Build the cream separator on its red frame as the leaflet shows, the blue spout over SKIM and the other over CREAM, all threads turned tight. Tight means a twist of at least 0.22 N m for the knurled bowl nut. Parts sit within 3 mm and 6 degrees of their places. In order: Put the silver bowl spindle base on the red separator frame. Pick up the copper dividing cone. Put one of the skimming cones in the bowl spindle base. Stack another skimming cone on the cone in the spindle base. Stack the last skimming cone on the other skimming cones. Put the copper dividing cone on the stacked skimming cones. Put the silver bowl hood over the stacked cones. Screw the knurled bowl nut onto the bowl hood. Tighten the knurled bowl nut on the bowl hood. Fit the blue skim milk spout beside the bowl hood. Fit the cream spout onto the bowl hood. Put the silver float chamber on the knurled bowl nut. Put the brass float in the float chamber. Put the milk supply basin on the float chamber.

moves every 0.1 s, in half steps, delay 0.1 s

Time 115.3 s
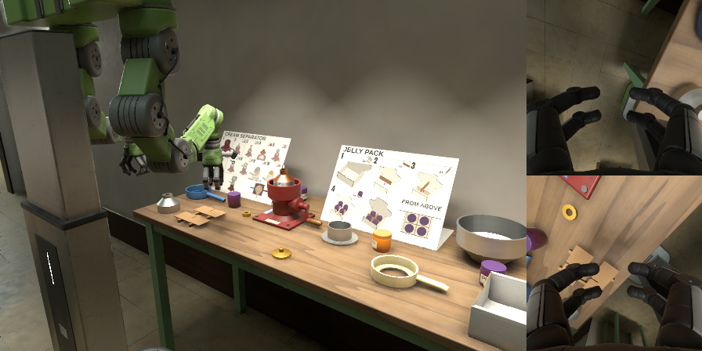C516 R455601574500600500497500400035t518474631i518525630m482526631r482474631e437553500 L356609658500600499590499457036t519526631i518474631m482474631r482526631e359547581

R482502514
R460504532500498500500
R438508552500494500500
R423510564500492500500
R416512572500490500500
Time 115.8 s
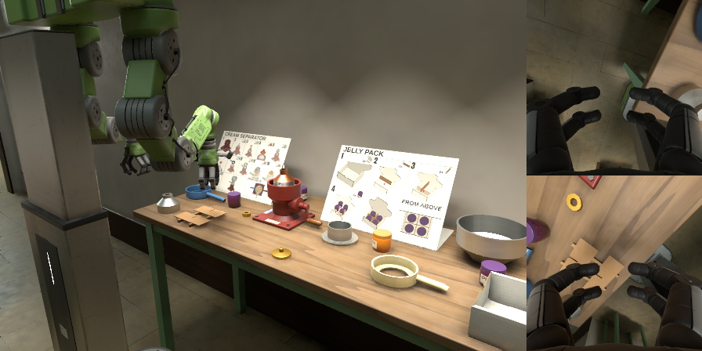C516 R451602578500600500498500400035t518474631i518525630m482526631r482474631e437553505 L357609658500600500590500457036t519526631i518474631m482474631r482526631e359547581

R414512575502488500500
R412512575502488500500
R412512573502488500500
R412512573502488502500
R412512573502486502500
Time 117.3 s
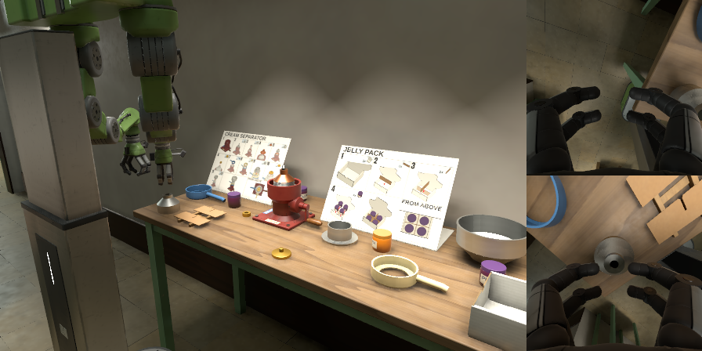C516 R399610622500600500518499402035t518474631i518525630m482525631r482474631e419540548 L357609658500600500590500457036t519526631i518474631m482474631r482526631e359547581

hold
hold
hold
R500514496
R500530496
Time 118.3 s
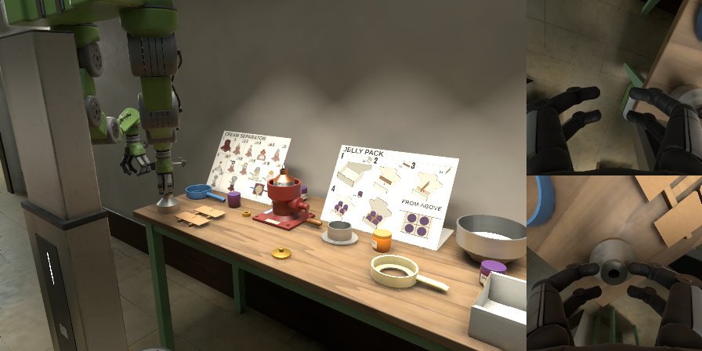C516 R399621622500600499518499402035t518474631i518525630m482525631r482474631e419542549 L357609658500600500590500457036t519526631i518474631m482474631r482526631e359547581

R500510496
hold
hold
R500498498
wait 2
Rt500505500i500495500m500495500r500505500
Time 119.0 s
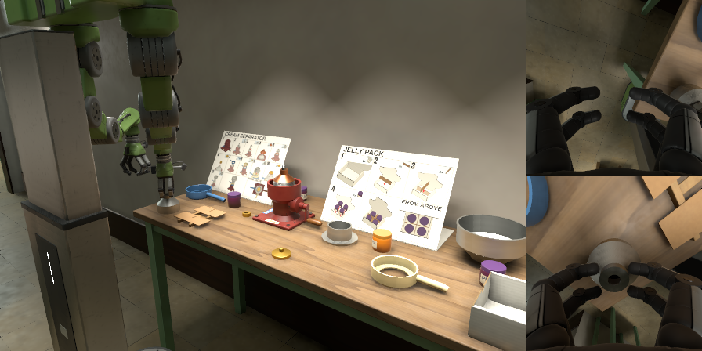C516 R399623622500600500518500402035t518474631i518525630m482525631r482474631e419542550 L357609658500600500590500457036t519526631i518474631m482474631r482526631e359547581

hold
Ri500495500m500495500r500505500
Rt500502500i500495500m500495500r500505500
Rt500502500i500495500m500495500r500505500
Rt500503500i500501500m500499500r500501500
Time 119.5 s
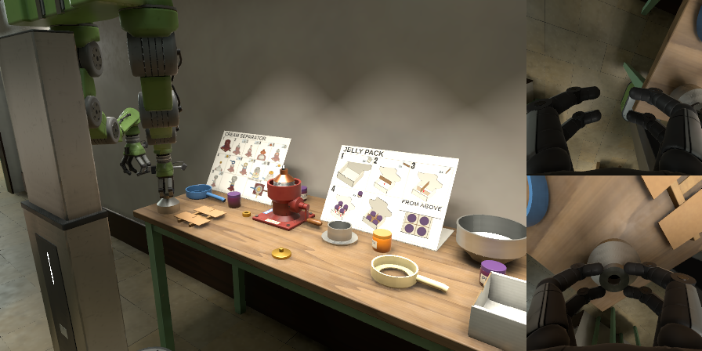C516 R399623622500600500518500402024t518479631i518520631m482519631r482480631e419542550 L357609658500600500590500457036t519526631i518474631m482474631r482526631e359547581

Rt500504500i500501500m500501500r500500499
Rt500502498i500494497m500494497r500507497
Rt500505496i500487494m500487494r500512494
hold
R500488496
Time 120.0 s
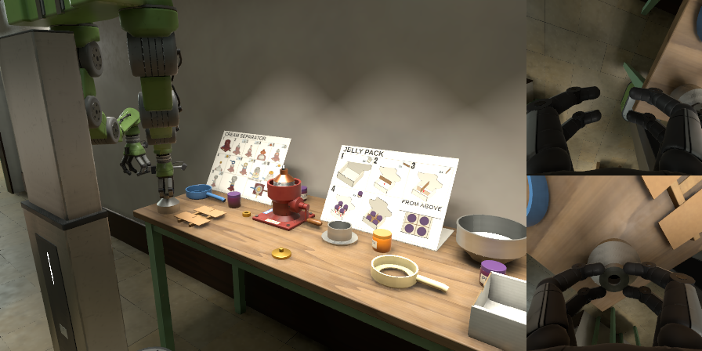C516 R399623622500600500518500402023t519481631i518519630m482519631r482480631e419542550 L357609658500600500590500457036t519526631i518474631m482474631r482526631e359547581

R502470496r500512495
R515446495t500506496i500488494m500487493r500513494
R535426488500502500500t500507496i500487494r500514493
R560422480500504500500t500508495i500486493m500485492r500516492
R581426474500508500500t500509495i500485493
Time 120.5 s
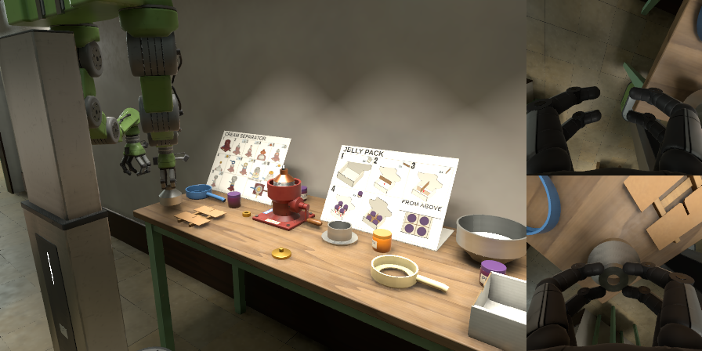C516 R403612621500600500517500401023t519480631i518519630m482518631r482480631e421543546 L357609658500600499590500457036t519526631i518474631m482474631r482526631e359547581

R593434472500510500500
R598438470498512500500
R600442470498512500500
R600442470498514500500
R600444470498516498500
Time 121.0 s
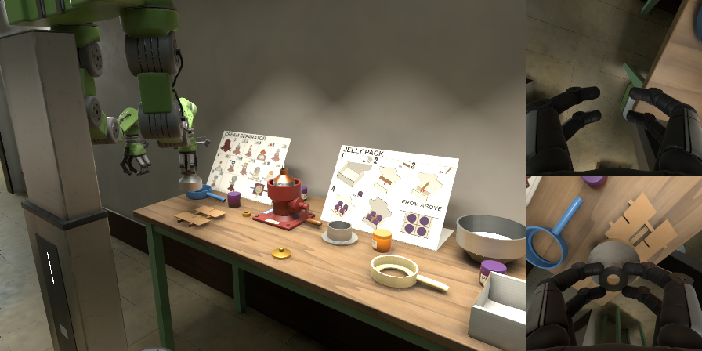C516 R428596614499600500508500400022t519480631i518519631m482518631r482480631e431543538 L357609658500600499590500457036t519526631i518474631m482474631r482526631e359547581

R600444470498516498500
R602444468498516500500
R602444468500516500500
R602444468500516498500e535482494
R600444468498516498500e536476498 Le500502502
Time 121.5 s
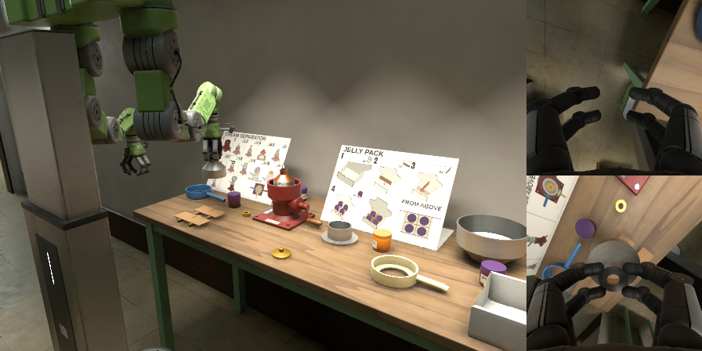C516 R451583608499600500495500400022t519480631i518518631m482518631r482480631e441538533 L357609658500600499590500457036t519526631i518474631m482474631r482526631e359547581

R600446470498516500500
R602446470500516500500
R602448468500514498500
R602448466500514498500
R602456466500512500500
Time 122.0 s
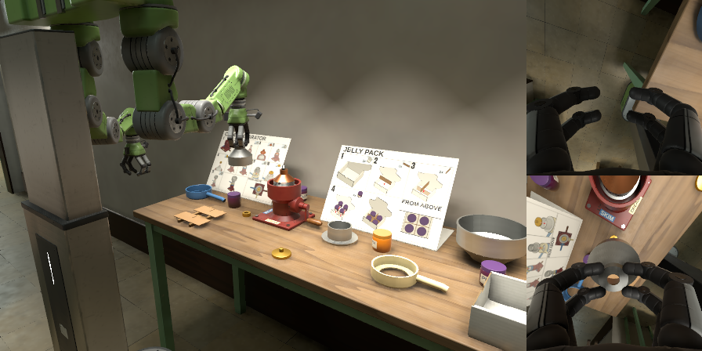C516 R480568600500600500480500402022t519480631i518518631m482518631r482480631e450531532 L357609658500600499590500457036t519526631i518474631m482474631r482526631e359547581

R606468465500512500500
R608484465498510498500
R606500465500508498500
R594510468
R575512474500502498500
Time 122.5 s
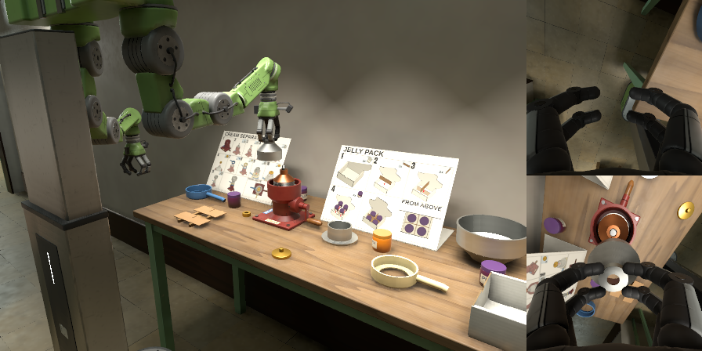C516 R505564592499600500471499404022t519480631i518518631m482518631r482480631e463526533 L357609658500600500590500457036t519526631i518474631m482474631r482526631e359547581

R550510481
R527506489
R511502493
R502498496
hold
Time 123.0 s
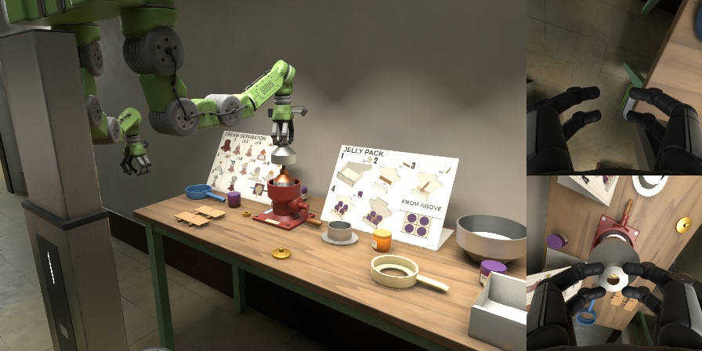C516 R518567588500600500470500404022t519480631i518518631m482518631r482480631e470527533 L357609658500600500590500457036t519526631i518474631m482474631r482526631e359547581

hold
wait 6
R496496498
hold
hold
hold
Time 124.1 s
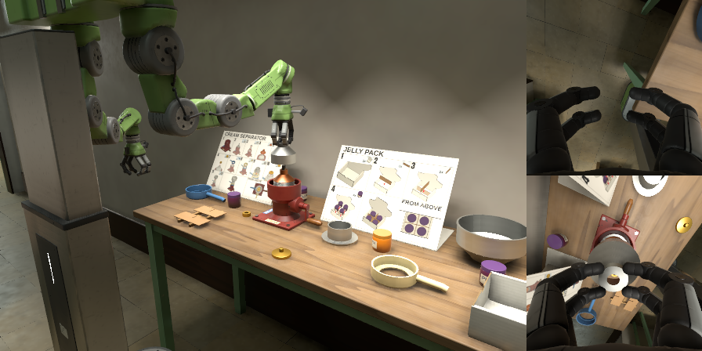C516 R518567588500600500470500405022t519480631i518518631m482518631r482480631e470527533 L357609658500600500590500457036t519526631i518474631m482474631r482526631e359547581

R498514498
R498532498
R498544496
R500546496
R500550496
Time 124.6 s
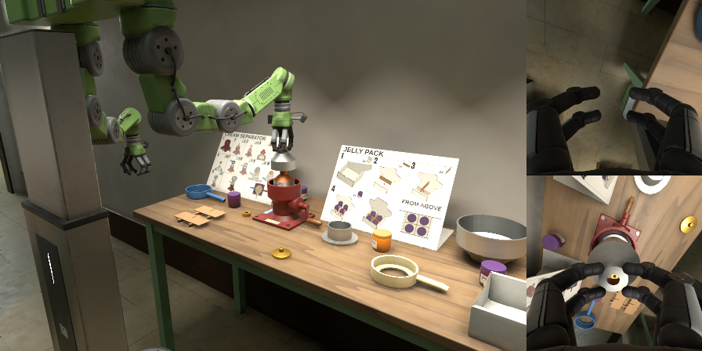C516 R518574588500600499470500404022t519480631i518518631m482518631r482480631e469531532 L357609658500600500590500457036t519526631i518474631m482474631r482526631e359547581

R498548498
R498546498
R498540498
R498530498
R498520498t499509494i501485492m501485491r501516492
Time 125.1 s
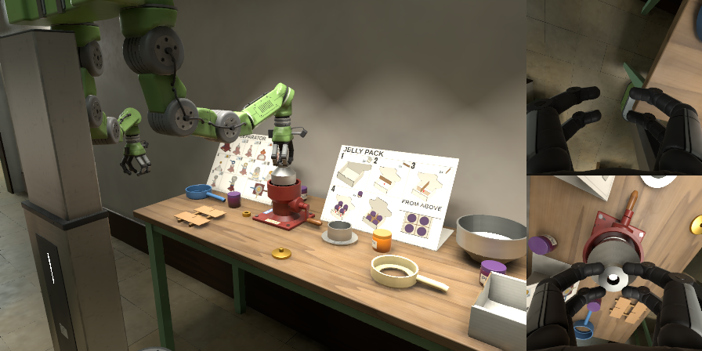C516 R518586588500600499470499404022t519480631i518518631m482518631r482480631e468539531 L357609658500600500590500457036t519526631i518474631m482474631r482526631e359547581

R498512498
R498508498
hold
R498502498
hold
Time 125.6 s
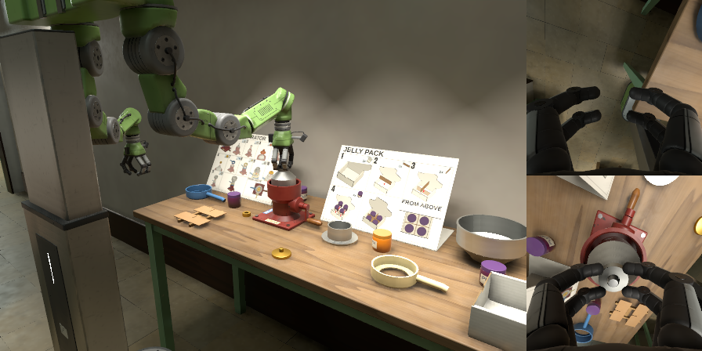C516 R518590588500600500470500404023t518479631i518518631m482518631r482480631e468541531 L357609658500600500590500457036t519526631i518474631m482474631r482526631e359547581

hold
R498500498t500508496i501489495m501489494r501512495
Rt500503498i500496498m500496498r500504498
Rt500499500i500501500m500501500r500499500
R498496498t500498500
R498476498t500497500i500502500m500502500r500498500
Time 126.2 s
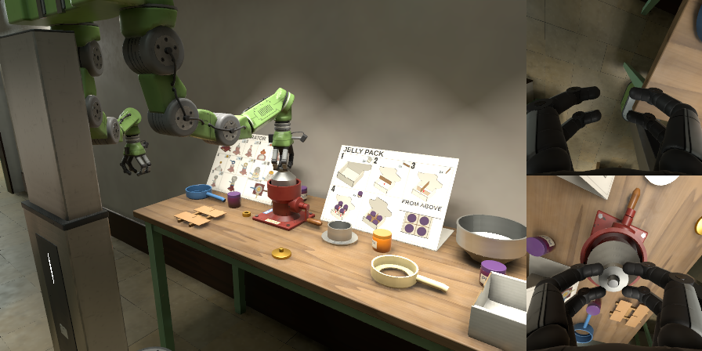C516 R518590588500600500470500405024t518479631i518519631m482518631r482480631e468541531 L357609658500600500590500457036t519526631i518474631m482474631r482526631e359547581

R494452499t500497500i500503500m500503500r500497500
R471436509500504500500t500495500i500506500m500507500r500494500
R443436522500510500500t500495500i500507500m500508500r500494500
R418456534500518500500t500497500
R403482540500522502500
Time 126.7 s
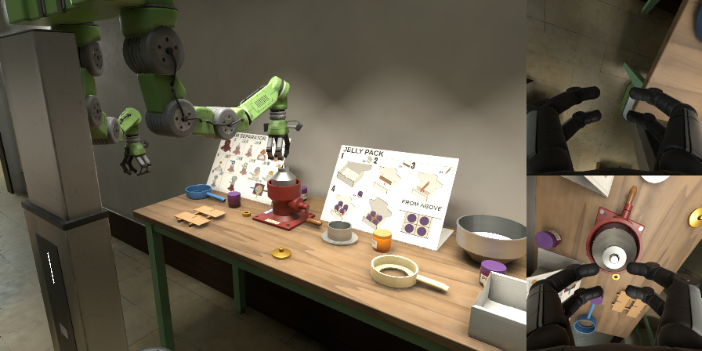C516 R512578591501600500467500406036t518473631i518525631m482525631r482474631e465535532 L357609658500600500590500457036t519526631i518474631m482474631r482526631e359547581

R400518538500528502500
R406546530500530502500
R422574518500532502500
R439590508500532502500
R450602501502530500500
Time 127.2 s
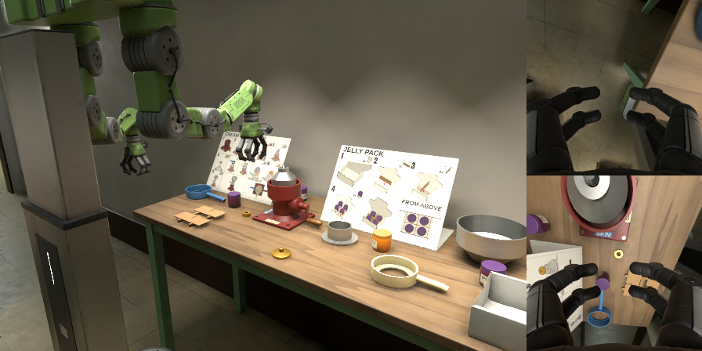C516 R488585600500600499445500417039t518472631i518527631m482528631r482472631e454538532 L357609658500600500590500457036t519526631i518474631m482474631r482526631e359547581

R460606498502526500500
R472608497502522500500
R488604497502518500500
R500588498502510500500
R510568497502504500500
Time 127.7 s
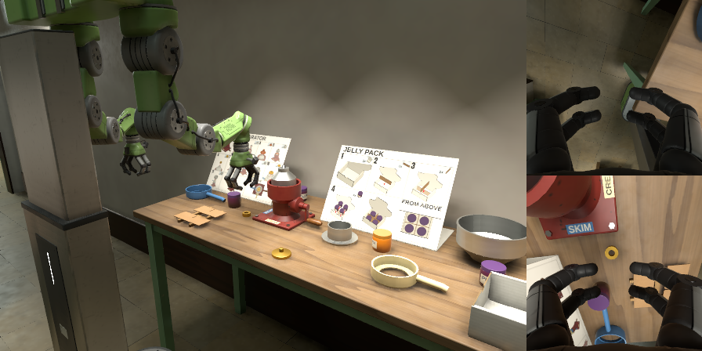C516 R479613600500600499427500431039t518472631i518528631m482528631r482472631e450548529 L357609658500600500590500457036t519526631i518474631m482474631r482526631e359547581

R510540497
R506522497
hold
hold
hold
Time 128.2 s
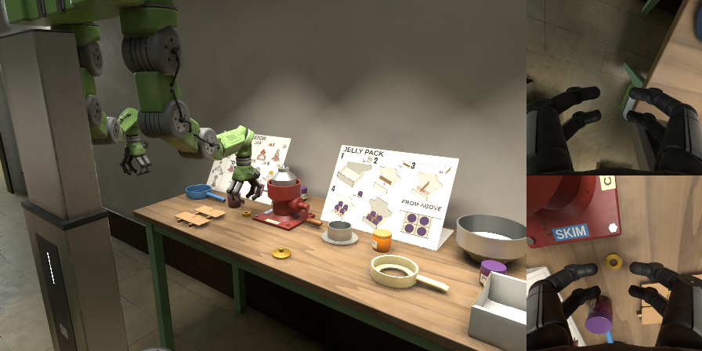C516 R480623600500600500426500433039t518472631i518528631m482528631r482472631e450551530 L357609658500600500590500457036t519526631i518474631m482474631r482526631e359547581

hold
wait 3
R502500496
hold
hold
R500498498
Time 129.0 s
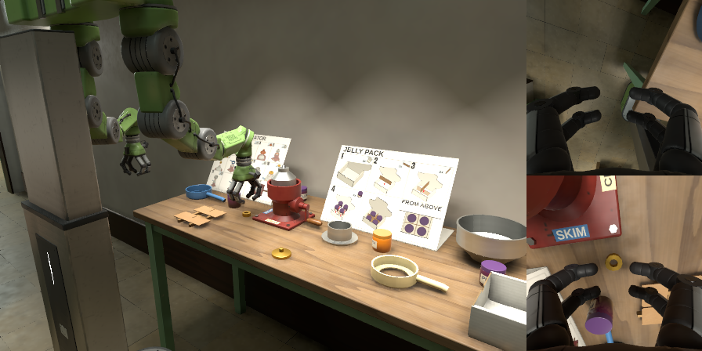C516 R481623600500600500426500433039t518472631i518528631m482528631r482472631e451551530 L357609658500600500590500457036t519526631i518474631m482474631r482526631e359547581

hold
R500500498t500505500i500497500m500497500r500503500
R500514498t500507500i500495500m500494500r500506500
R500530498i500495500
R500544498t500500499i500498499m500498499r500502499
R500550498t500502498i500493497m500494497r500506497
R500544496t500501500i500498500m500499500r500501500
